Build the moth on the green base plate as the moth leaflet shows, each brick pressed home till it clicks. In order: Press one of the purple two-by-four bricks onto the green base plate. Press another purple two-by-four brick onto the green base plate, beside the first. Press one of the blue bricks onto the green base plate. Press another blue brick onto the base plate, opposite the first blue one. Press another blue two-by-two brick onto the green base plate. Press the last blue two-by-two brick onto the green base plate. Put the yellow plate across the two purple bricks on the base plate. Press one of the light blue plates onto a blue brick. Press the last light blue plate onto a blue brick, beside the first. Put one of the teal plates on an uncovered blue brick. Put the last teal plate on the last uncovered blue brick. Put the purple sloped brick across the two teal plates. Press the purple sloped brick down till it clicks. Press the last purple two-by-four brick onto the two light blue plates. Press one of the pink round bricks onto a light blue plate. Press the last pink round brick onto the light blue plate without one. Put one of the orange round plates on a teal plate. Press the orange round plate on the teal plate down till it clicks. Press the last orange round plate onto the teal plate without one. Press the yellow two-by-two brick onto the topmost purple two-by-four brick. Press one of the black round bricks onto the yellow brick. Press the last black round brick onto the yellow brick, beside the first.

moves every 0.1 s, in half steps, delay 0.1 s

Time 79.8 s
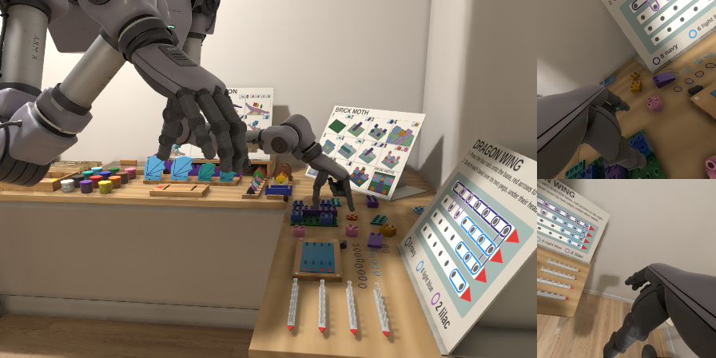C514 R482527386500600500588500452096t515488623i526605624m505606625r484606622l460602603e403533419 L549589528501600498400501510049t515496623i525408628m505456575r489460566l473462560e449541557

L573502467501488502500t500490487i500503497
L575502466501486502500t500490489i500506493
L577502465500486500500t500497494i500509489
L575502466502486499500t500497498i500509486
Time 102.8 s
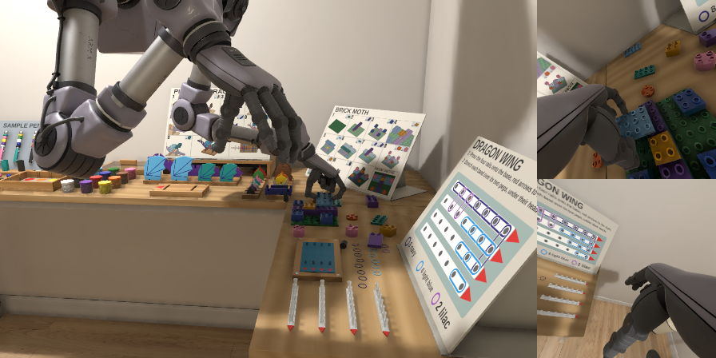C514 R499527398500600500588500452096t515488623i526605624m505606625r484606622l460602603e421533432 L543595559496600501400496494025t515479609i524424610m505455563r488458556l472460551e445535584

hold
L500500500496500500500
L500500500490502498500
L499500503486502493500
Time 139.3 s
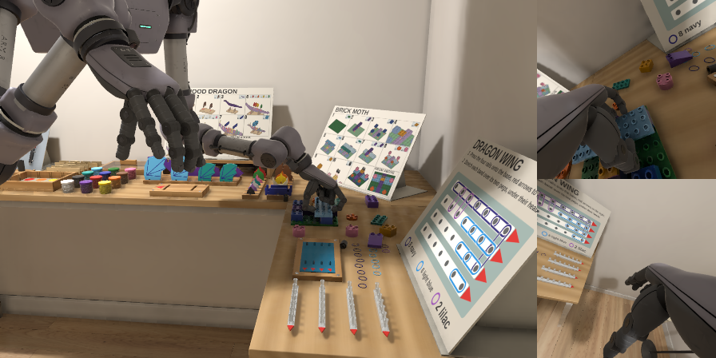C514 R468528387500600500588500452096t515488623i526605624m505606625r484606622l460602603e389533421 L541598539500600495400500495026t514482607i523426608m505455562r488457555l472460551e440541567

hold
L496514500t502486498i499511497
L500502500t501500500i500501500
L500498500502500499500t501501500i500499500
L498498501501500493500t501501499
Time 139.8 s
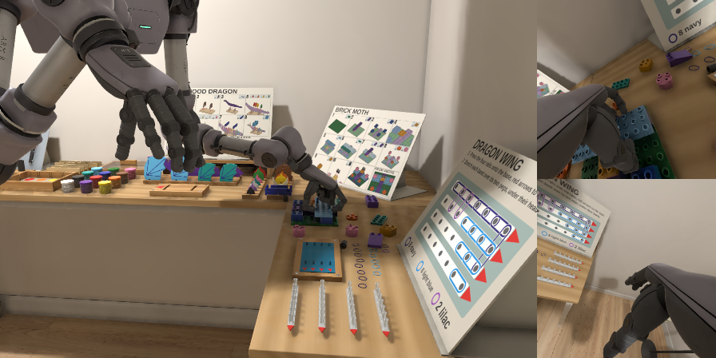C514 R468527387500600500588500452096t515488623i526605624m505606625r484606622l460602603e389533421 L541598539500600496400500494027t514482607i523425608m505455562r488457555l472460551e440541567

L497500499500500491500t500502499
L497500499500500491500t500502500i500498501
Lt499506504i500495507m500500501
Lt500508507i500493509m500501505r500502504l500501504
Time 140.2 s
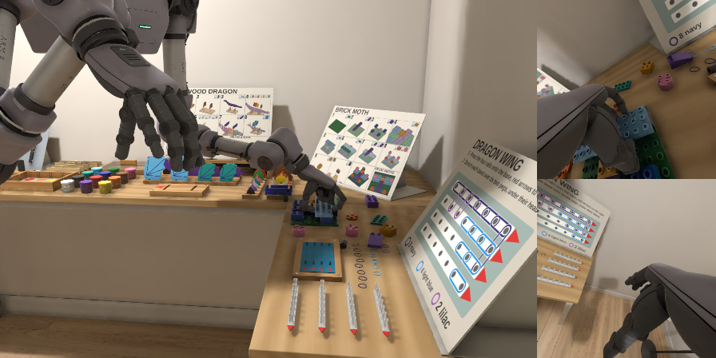C514 R467527387500600500588500452096t515488623i526605624m505606625r484606622l460602603e389533421 L541598538505600496400505495030t514484608i524422610m505455562r488457555l472460551e437541567

Lt501506507m500502507r500503506l501503505
Lm500502508r500502507l501502506
Lt501501502m500500506r500501506l500501505
Lm500499505r500501505
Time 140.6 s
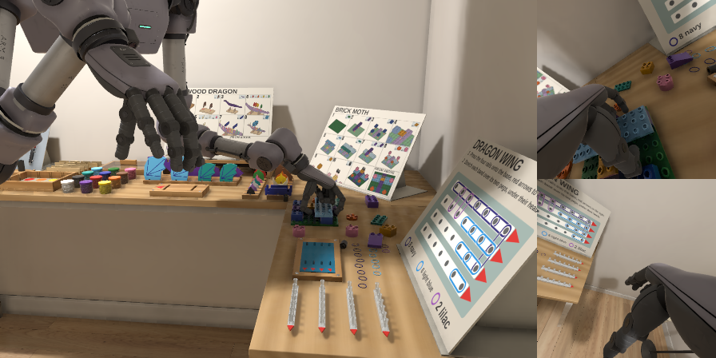C514 R467527387500600500588500452096t515488623i526605624m505606625r484606622l460602603e389533421 L541598538506600496400505494038t515490615i524417617m505458571r489459563l473462557e437541567

L498496501l500500502
L500482500l500500501
L500470500l500500501
L503476501
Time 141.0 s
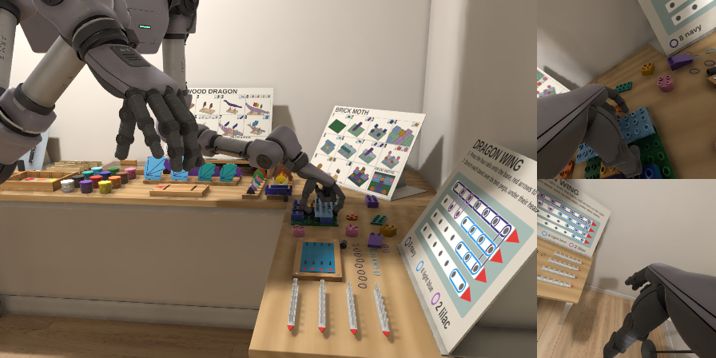C514 R467527387500600500588500452096t515488623i526605624m505606625r484606622l460602603e389533421 L541595538506600496400505494039t515490615i524417617m505456574r489460566l473462559e437541567

L500490500
hold
hold
L515492500500502500500t500498498i500502498
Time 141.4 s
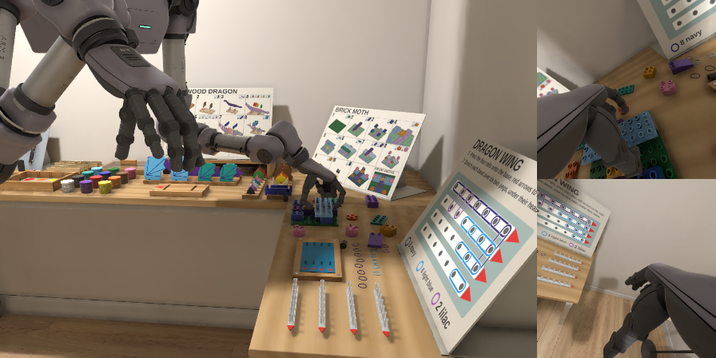C514 R467527387500600500588500452096t515488623i526605624m505606625r484606622l460602603e389533421 L541593538506600496400505495039t515490615i524417617m505456574r489460566l473462559e437541567

L538484501500506500500t501495493i500505493
L570482499503514501500
L591490498504524505500t500495495i500504495
L608494497506530504500t500495498i500504498
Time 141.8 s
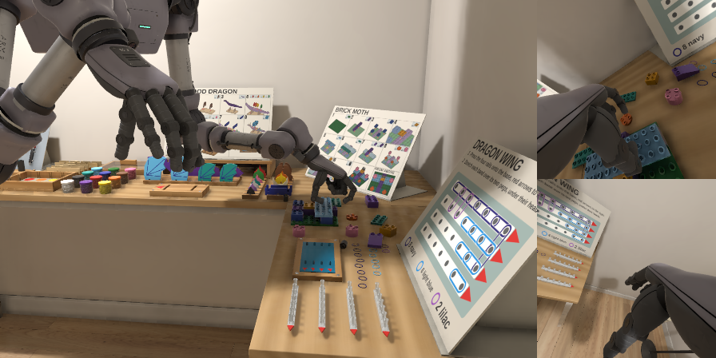C514 R467527387500600500588500452096t515488623i526605624m505606625r484606622l460602603e389533421 L550591538505600497400505501031t516486609i524422611m505456574r489460566l473462559e444541568

L616498498506532504500i500503499
L611504498504530505500t500488498i499511497m500500498r500499498l500500498
L598510498504526505500t500499500i500501500m500500501r500499500l500501500
L565522499503518503500t500493499i499506498m500500499r500500499l500500499
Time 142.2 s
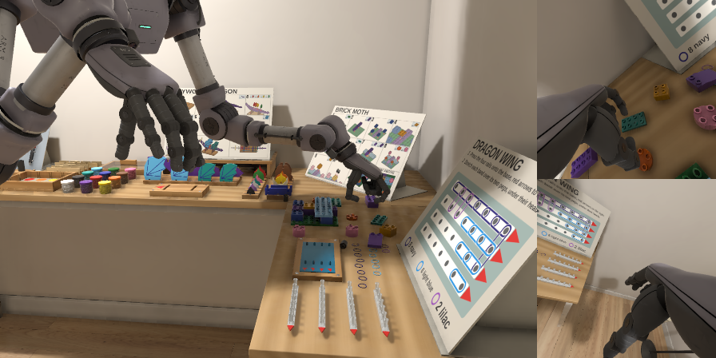C514 R468527387500600500588500452096t515488623i526605624m505606625r484606622l460602603e389533421 L575592538500600500403500525018t516476607i523431608m505456573r489460565l473462558e473536565

L535532500501512502500t500504501i500496502m500500501r500500501l500500501
L509526500t500503501
Lr500500501
L500502500
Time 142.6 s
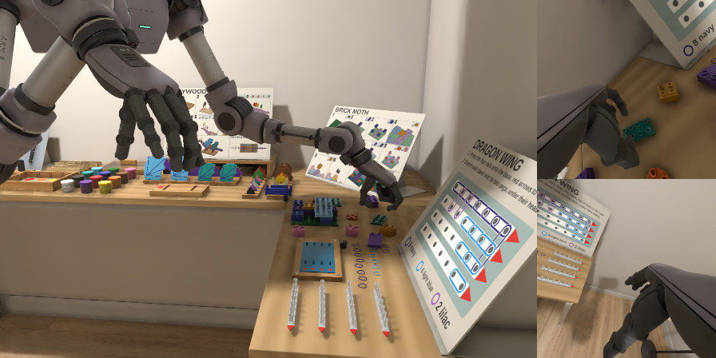C514 R467527387500600500588500452096t515488623i526605624m505606625r484606622l460602603e389533421 L579596538499600501405499530023t516480608i523427610m505456574r489460566l473462559e479534563

hold
L499504498
L499520498
L499538498499500498500
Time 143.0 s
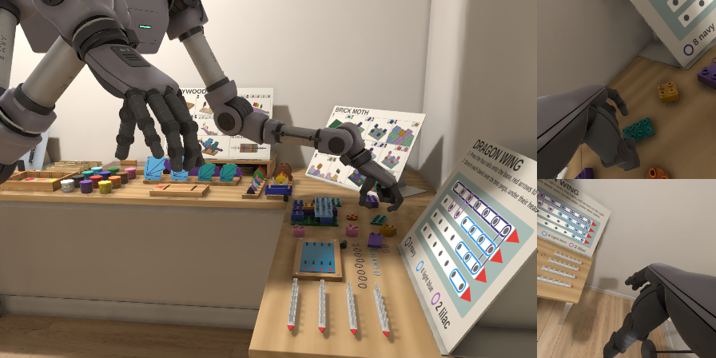C514 R468527387500600500588500452096t515488623i526605624m505606625r484606622l460602603e389533421 L579597538499600501405499530024t516480609i523427610m505456574r489460566l473462559e479534563

L498548501
L498544501
L500528500
hold
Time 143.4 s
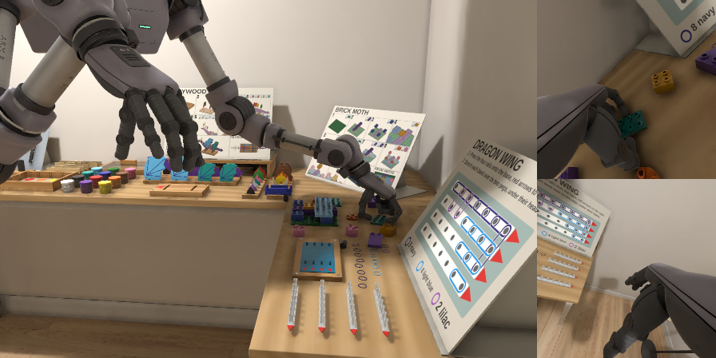C514 R468527387500600500588500452096t515488623i526605624m505606625r484606622l460602603e389533421 L580605537500600500405500530023t516480608i523428609m505456574r489460566l473462559e481533560

Li500498501
Li500497501
Lt500498501i500500501
Lt500495501i500504501
hold
Li500504501
Lt500497500i500504500
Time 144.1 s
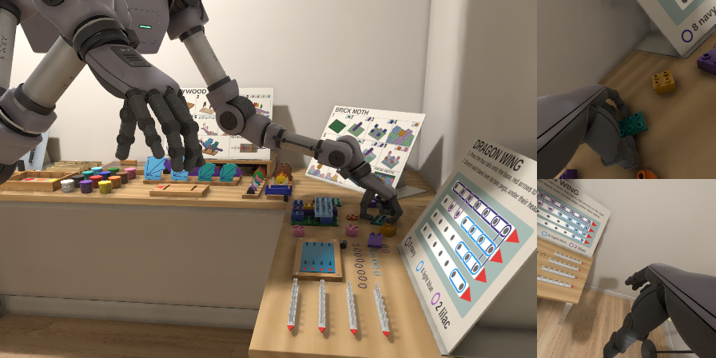C514 R468527387500600500588500452096t515488623i526605624m505606625r484606622l460602603e389533421 L580605537500600500405500530018t516477608i523431609m505456574r489460566l473462559e481533560

Li500504500
Lt500502500i500500501
Lt501495499i500506498m500500499r500500499l500500499
Lt501488497i499511495m500500497r500500497l500500497
Lt502483495i499516493
Li499515493m500500497r500500497
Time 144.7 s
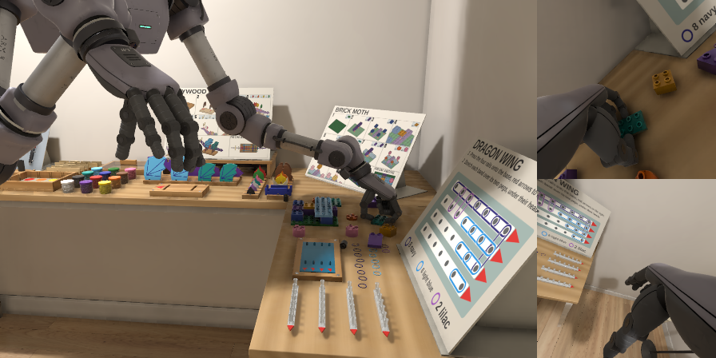C514 R468527387500600500588500452096t515488623i526605624m505606625r484606622l460602603e389533421 L580605537500600500405500530015t516475607i523434608m505456572r489460564l473462558e481533560

Lt502483494i499517492m500500497r500500497l500500498
Lm500500497l500500498
Lt502483494m500500497r500500497l500500498
Lm500500497r500499497l500499498
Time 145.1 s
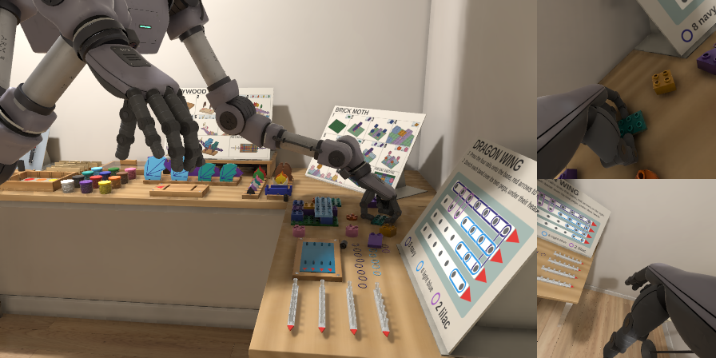C514 R468527387500600500588500452096t515488623i526605624m505606625r484606622l460602603e389533421 L580605537500600500405500530015t516475608i523434609m505456569r489460561l473462555e481533560

L495504502
L495488502500498500500m500500497r500499497l500499498
L493468503
L482448508500492500500
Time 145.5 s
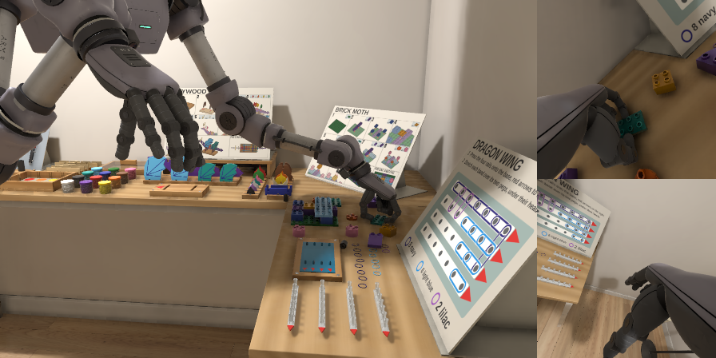C514 R467527387500600500588500452096t515488623i526605624m505606625r484606622l460602603e389533421 L579604538500600500404500529015t515475608i523434609m505456565r488459557l473461553e479534561

L463440515501488502500m500499498r500499499l500499499
L434454523502484504500
L412468533502482504500
L403486537501482502500
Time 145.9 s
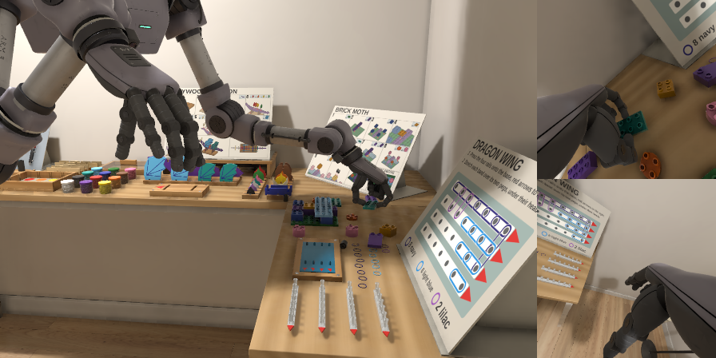C514 R468527387500600500588500452096t515488623i526605624m505606625r484606622l460602603e389533421 L570593541499600501402499521015t515475609i523434609m505455563r488458556l472460552e466538570

L400494536499482503500
L400498536499482503500
L400498536500482504500
L400498536502482504500
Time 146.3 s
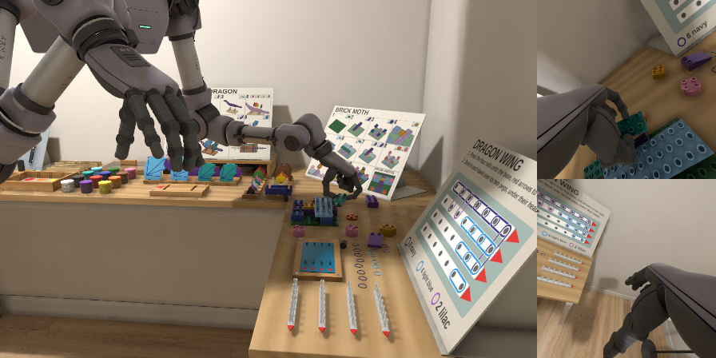C514 R468527387500600500588500452096t515488623i526605624m505606625r484606622l460602603e389533421 L550591549498600500400498508015t515475609i523435609m505455563r488458556l472460552e447539581

L402500536502484504500
L410504534501484502500
L422510531499486503500
L445520520499490503500
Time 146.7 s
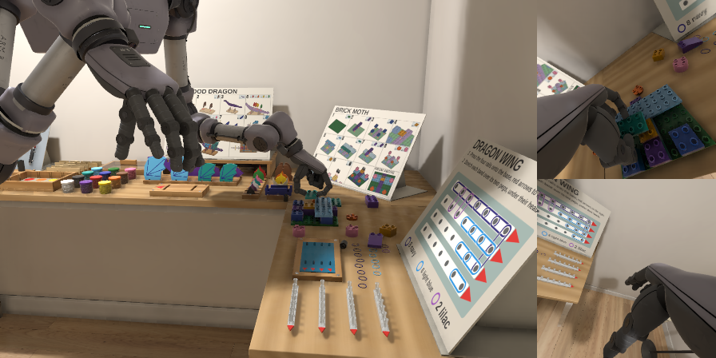C514 R468527387500600500588500452096t515488623i526605624m505606625r484606622l460602603e389533421 L530591556497600501400497496015t515475609i523435609m505455563r488458556l472460552e430536588

L472528511
L490520502501498502500
hold
L500500500
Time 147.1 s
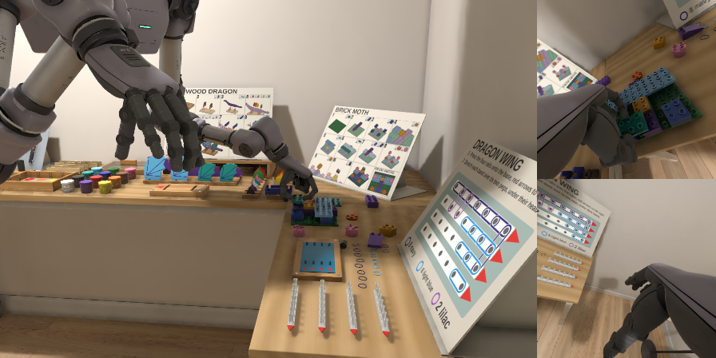C514 R467527387500600500588500452096t515488623i526605624m505606625r484606622l460602603e389533421 L524595558495600500400495492015t515475609i523435609m505455563r488458556l472460552e427535587

hold
hold
L501504502502500504500t504482492r500499500l500499499
L503506503501502508500
L505506502
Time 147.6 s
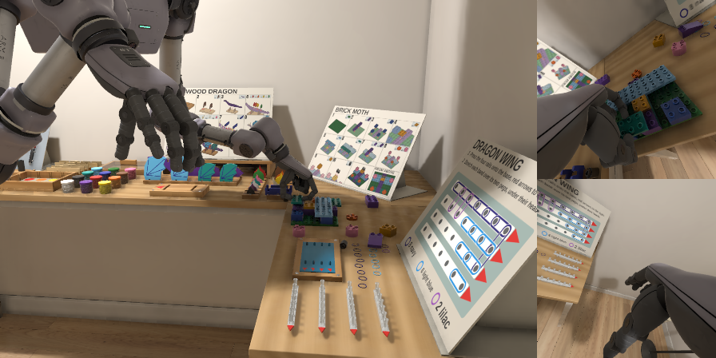C514 R467527387500600500588500452096t515488623i526605624m505606625r484606622l460602603e389533421 L524596559493600501401493493015t515475609i523435609m505455563r488457556l472460551e429535588

L504506500501500502500
L502506499
L502504499
L503504501
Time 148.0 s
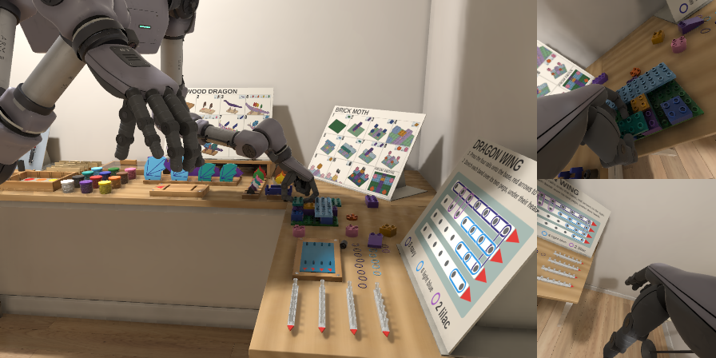C514 R467527387500600500588500452096t515488623i526605624m505606625r484606622l460602603e389533421 L525597559492600502401492493015t515475609i523435609m505455563r488457556l472459551e430536587

L500506500
hold
hold
L498508501501500502500t504478490i498520489
L498512501t504477489i498521488
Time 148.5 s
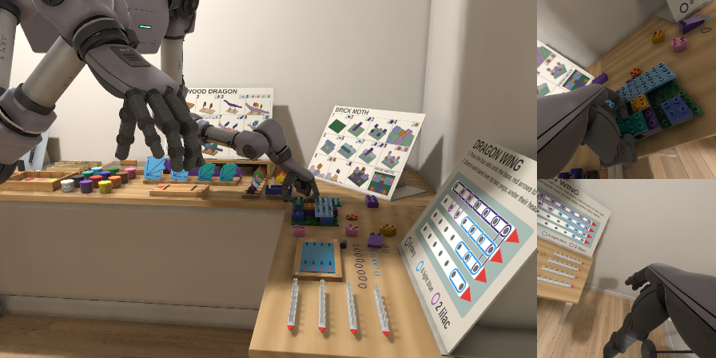C514 R468527387500600500588500452096t515488623i526605624m505606625r484606622l460602603e389533421 L525598559492600502401492493015t515475608i523435609m505455563r488457556l472459551e430536587

L497516499500500504500t504475488i498522487
L496518500i498522488
L496522500500500504500
L496522500500500504500
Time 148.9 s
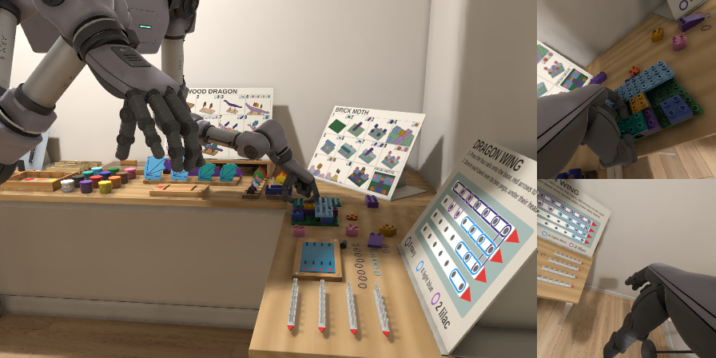C514 R468527387500600500588500452096t515488623i526605624m505606625r484606622l460602603e389533421 L525598559490600502401490493015t515475608i523435609m505455563r488457556l472459551e430536586

L496524500
L496526500500500504500t504476490
hold
L494526501
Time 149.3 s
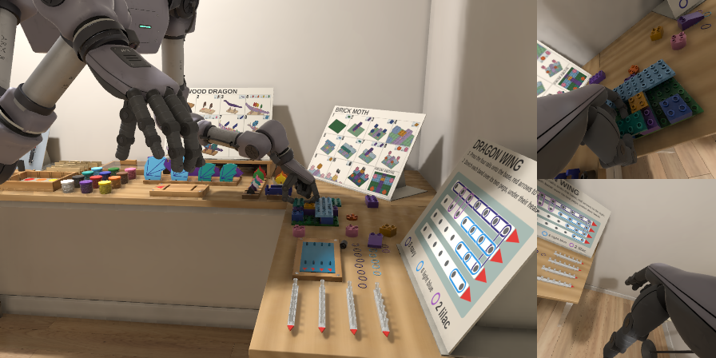C514 R468528387500600500588500452096t515488623i526605624m505606625r484606622l460602603e389533421 L525599559488599501401489493014t514475607i522436607m505455563r488457556l472459551e431536586

L494526501
hold
L494524501t503481494i499516493
L496514500t501493498i500506498
L498504501t500501500i500501500
L498502501501500497500i500499500
L497500499501500493500t500502500
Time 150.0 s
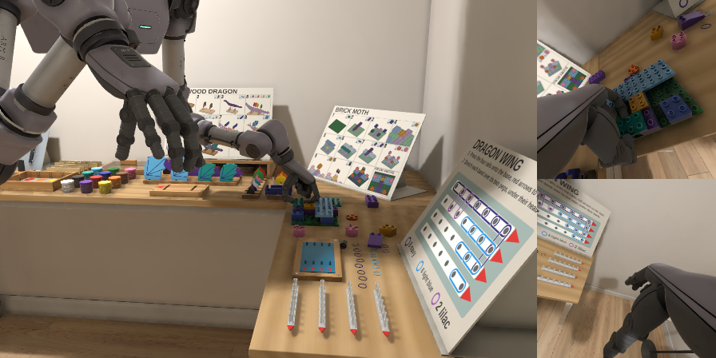C514 R468527387500600500588500452096t515488623i526605624m505606625r484606622l460602603e389533421 L525599559488599501401489493016t514476607i523435608m505455563r488457556l472459551e431536587

L496500500500500491500i500499500
L497498499500500491500t500504501i500498500
Lt500505501i500497500
Lt500504500i500497500
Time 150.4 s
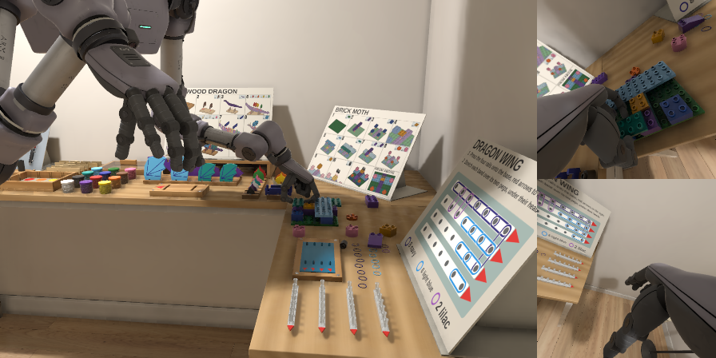C514 R467527387500600500588500452096t515488623i526605624m505606625r484606622l460602603e389533421 L525598558494600502400494493021t514479608i523433608m505455563r488457556l472459551e429536586

Lt500500499i500497500m500500502r500501501l500501501
Lt501498500i500497501m500501506r500501505l500501504
Lt501500500i500496501r500501505
Lt501501501i500497502m500500506r500501505l500501505
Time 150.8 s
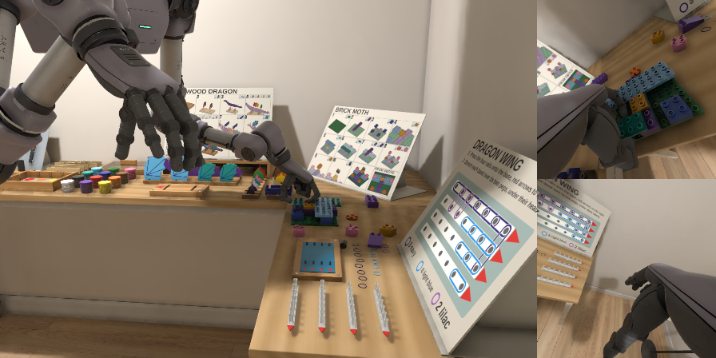C514 R467527387500600500588500452096t515488623i526605624m505606625r484606622l460602603e389533421 L525598559494600502400494493022t514480608i523430608m505456566r488458559l472460553e429536586

L500498500i500497501m500500506r500501505l500501504
L503482503501500497500i500498501r500501504l500501504
L510468508r500501504l500501503
L534466522499496494500r500501502
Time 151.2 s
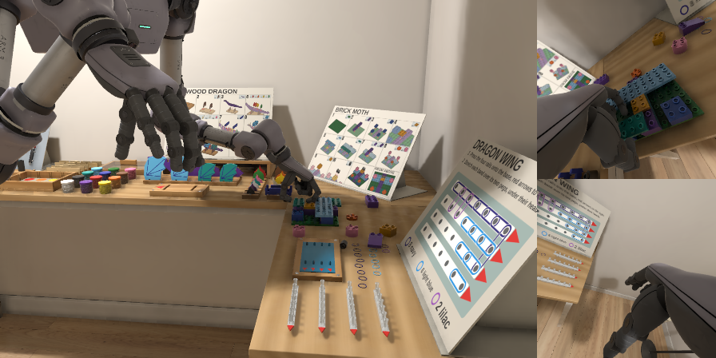C514 R467527387500600500588500452096t515488623i526605624m505606625r484606622l460602603e389533421 L526595559495600502400495493025t515481608i523426610m505456573r489459565l473462559e429535588

L562472536500494491500m500500501
L582484546501492488500
L587494551502492486500
L590500554502490484500
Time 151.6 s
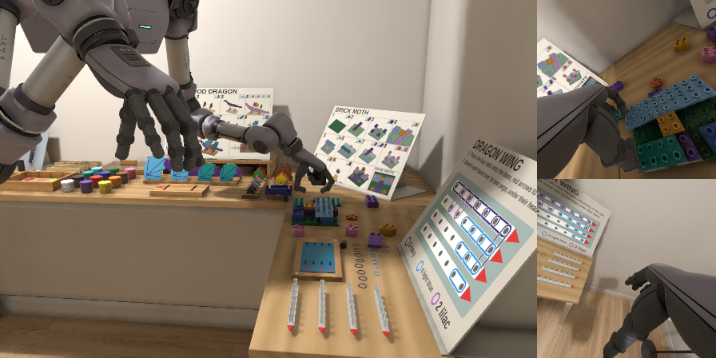C514 R468527387500600500588500452096t515488623i526605624m505606625r484606622l460602603e389533421 L541591568502600502401502488025t515481608i523426610m505456574r489460566l473462559e441533595

L587502553502490484500
L584506550501492487500
L572512542501494487500
L548522529500496491500
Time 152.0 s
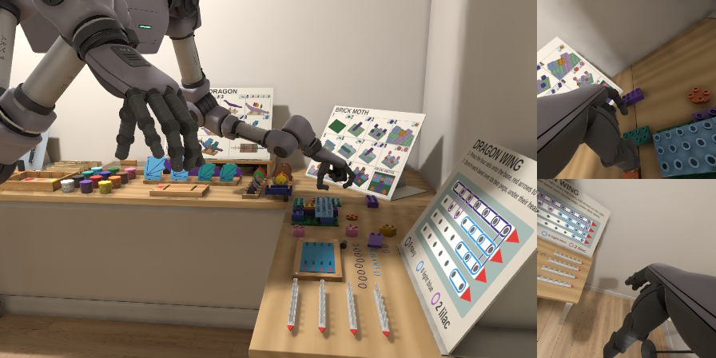C514 R468527387500600500588500452096t515488623i526605624m505606625r484606622l460602603e389533421 L559593578512599503402512482025t515481608i523426610m505456574r489460566l473462559e453532598

L524528513500496496500
L509522505501498497500
hold
L500502500
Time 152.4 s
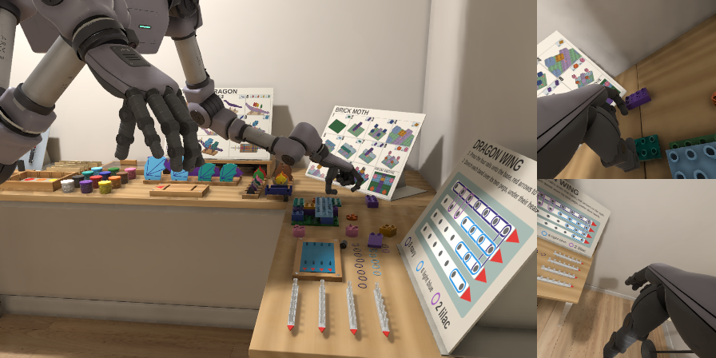C514 R467527387500600500588500452096t515488623i526605624m505606625r484606622l460602603e389533421 L562596580514599503403514481025t515481608i523426610m505456574r489460566l473462559e455532595

hold
L499502498
L500514500499500498500
L500528500498500496500
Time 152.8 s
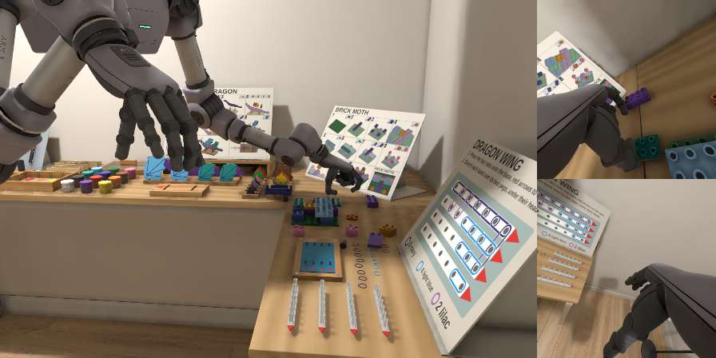C514 R468527387500600500588500452096t515488623i526605624m505606625r484606622l460602603e389533421 L562597580514599503403515481025t515481608i523426610m505456574r489460566l473462559e455533594

L499530498
L499524498
L500516500
L501512502
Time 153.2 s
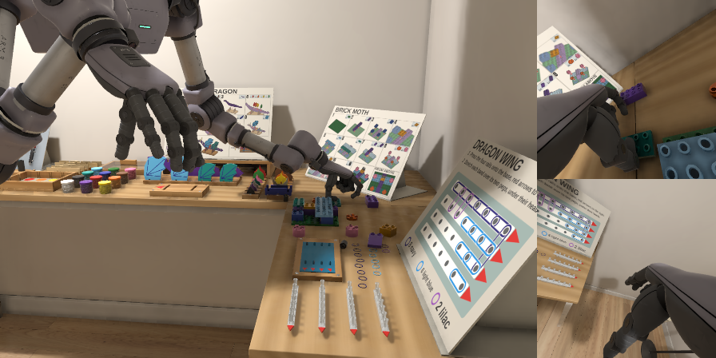C514 R468527387500600500588500452096t515488623i526605624m505606625r484606622l460602603e389533421 L562602580515599503403516481025t515481608i523426610m505456574r489460566l473462559e455534592

L502512499t501500501
L506510495
L511510491t502500502
L518508487
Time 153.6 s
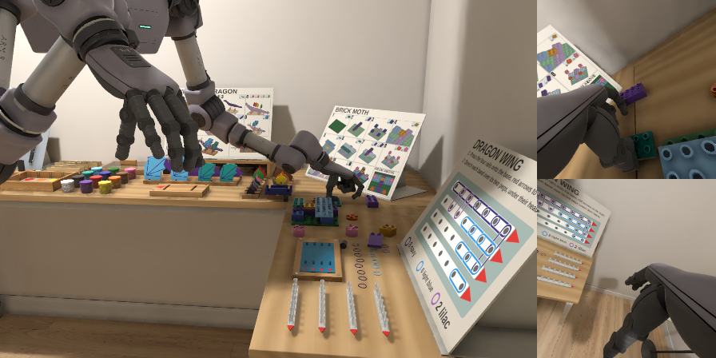C514 R468528387500600500588500452096t515488623i526605624m505606625r484606622l460602603e389533421 L564602579515599503403515481025t514481607i523426610m505456574r489460566l473462559e457534591

L517508488t503500503
L511508491t503500503
L501504497
L496498500t503500503
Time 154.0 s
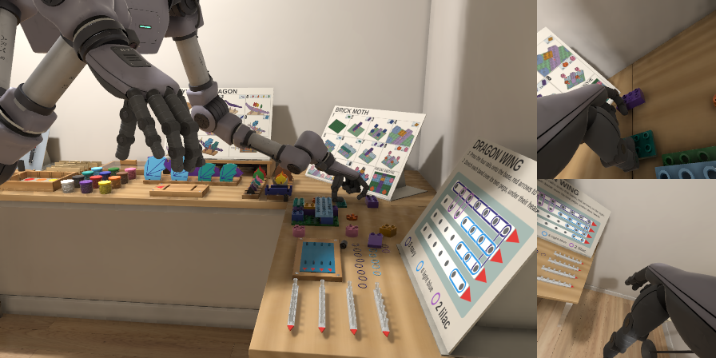C514 R468528387500600500588500452096t515488623i526605624m505606625r484606622l460602603e389533421 L566602577515599503403515481024t515480608i523426610m505456574r489460566l473462559e459535589

L496486500
L497474499t502501502
L500470500t499501500
L501474502t498500498
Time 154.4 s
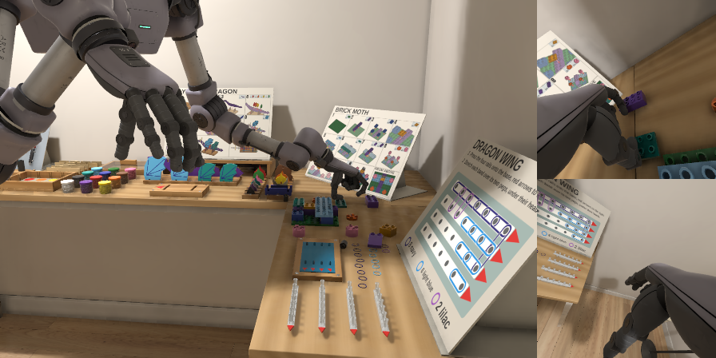C514 R467527387500600500588500452096t515488623i526605624m505606625r484606622l460602603e389533421 L566597577515599503403516480025t517481610i523426610m505456574r489460566l473462559e458534591

L500486500
hold
hold
hold
L493488499
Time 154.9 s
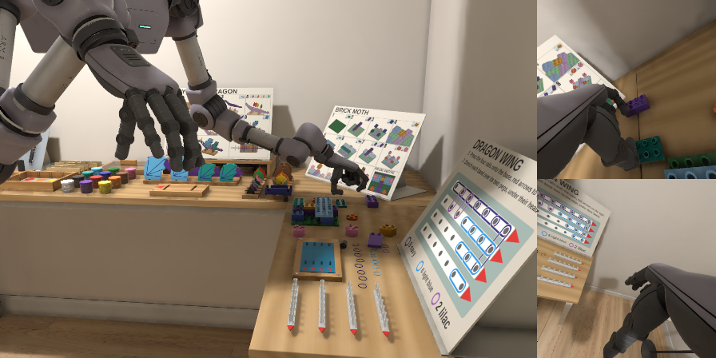C514 R467527387500600500588500452096t515488623i526605624m505606625r484606622l460602603e389533421 L566596577515599503403516480024t516480608i523426610m505456574r489460566l473462559e458533592

L486476498501502502500
L479478498500506509500
L477488497499510518500
L477500497496514521500
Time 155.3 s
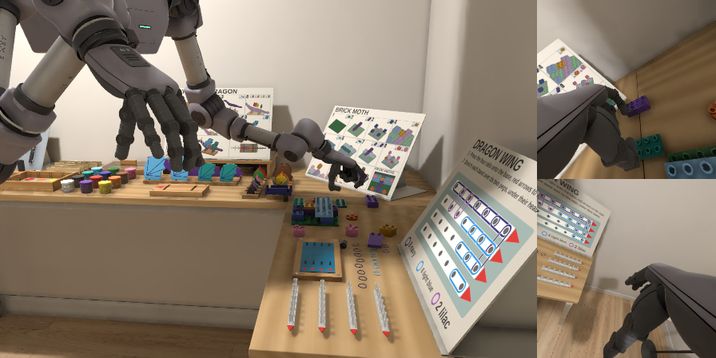C514 R467527387500600500588500452096t515488623i526605624m505606625r484606622l460602603e389533421 L562592577512599502402512483024t516480608i523426610m505456574r489460566l473462559e456532596

L479510496496514521500
L487520499498510514500
L495524498499504507500
L499518498
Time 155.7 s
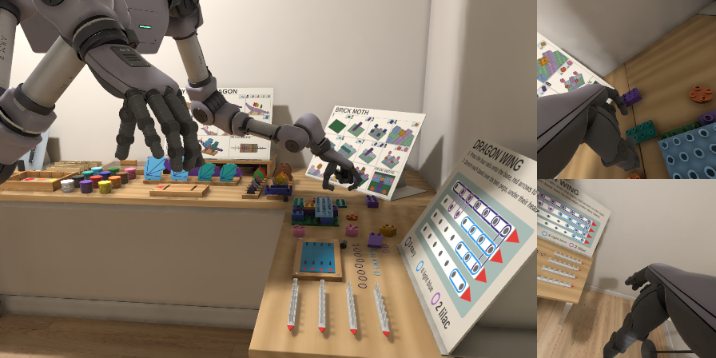C514 R468527387500600500588500452096t515488623i526605624m505606625r484606622l460602603e389533421 L559594577500600501400500491024t516480608i523426610m505456574r489460566l473462559e457531598

L500506500501500502500
hold
hold
L501520502499500498500
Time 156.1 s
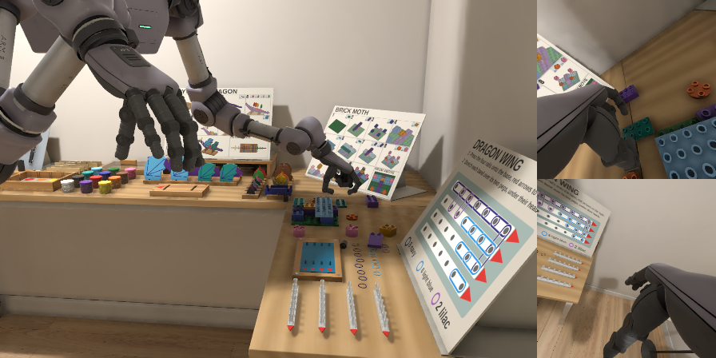C514 R468527387500600500588500452096t515488623i526605624m505606625r484606622l460602603e389533421 L558596576499600501400499491024t516480608i523426610m505456574r489460566l473462559e457531597

L502540504
L499550503499500498500
L500542500
L500526500
